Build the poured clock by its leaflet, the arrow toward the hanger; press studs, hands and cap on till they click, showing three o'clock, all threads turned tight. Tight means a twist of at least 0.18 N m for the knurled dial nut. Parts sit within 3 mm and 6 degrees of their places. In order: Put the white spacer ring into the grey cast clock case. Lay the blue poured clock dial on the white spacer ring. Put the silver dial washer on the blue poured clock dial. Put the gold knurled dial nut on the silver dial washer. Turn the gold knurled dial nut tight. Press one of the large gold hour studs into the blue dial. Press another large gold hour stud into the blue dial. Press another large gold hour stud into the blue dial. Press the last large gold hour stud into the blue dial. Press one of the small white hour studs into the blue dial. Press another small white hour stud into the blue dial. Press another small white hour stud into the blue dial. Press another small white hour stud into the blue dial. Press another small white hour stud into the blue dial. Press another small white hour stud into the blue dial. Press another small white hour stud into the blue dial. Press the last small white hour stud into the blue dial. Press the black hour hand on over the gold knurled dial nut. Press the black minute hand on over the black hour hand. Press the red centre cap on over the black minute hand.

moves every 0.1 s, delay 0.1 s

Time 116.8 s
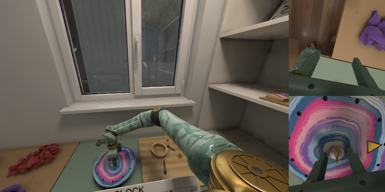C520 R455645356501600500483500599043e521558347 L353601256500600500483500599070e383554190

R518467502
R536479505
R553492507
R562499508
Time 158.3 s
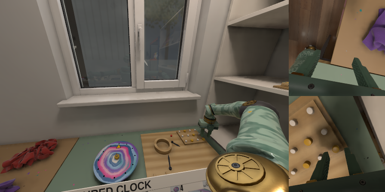C520 R609631389500600499599500483033e599544324 L358601252500600500483500599070e383557185

hold
hold
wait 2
R499500500
hold
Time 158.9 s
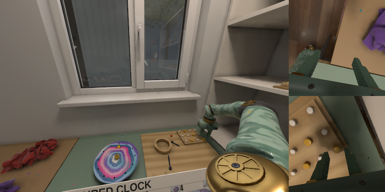C520 R608631389500600499599500483033e599544324 L358601252500600500483500599070e383557185

hold
hold
R500506499
R499513499
R499515500
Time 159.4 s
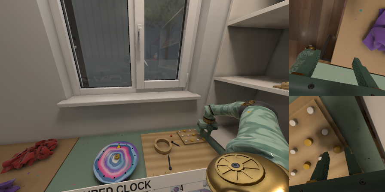C520 R608633389500600499599500483033e598546325 L358601252500600500483500599070e383557185

R500513500
R501507500501500499500
hold
hold
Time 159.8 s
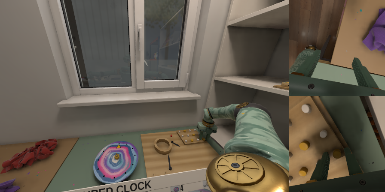C520 R608638389501600500599499483033e597547326 L358601252500600500483500599070e383557185

R500500499500500500476
hold
hold
hold
